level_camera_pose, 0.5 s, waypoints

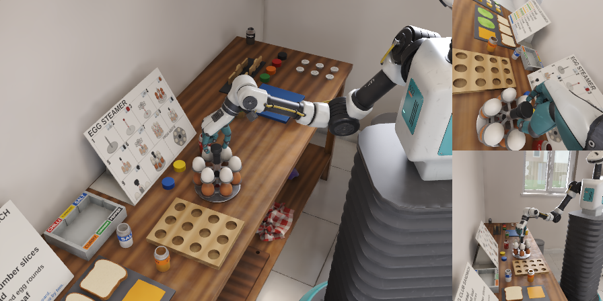R -46 1086 1221, 0 100 1, -93 0 -37, 27, tips 15 18 124, 15 76 125, 7 44 74, -10 40 66, -22 40 59. Base. Camera 1268, -1 67 74, 100 1 0
R488771555500600501407500463027t500500500i500500500m500500500r500500500l500500500 B500500500

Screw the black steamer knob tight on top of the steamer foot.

R488771555500600499452499412027t500499500l501500501
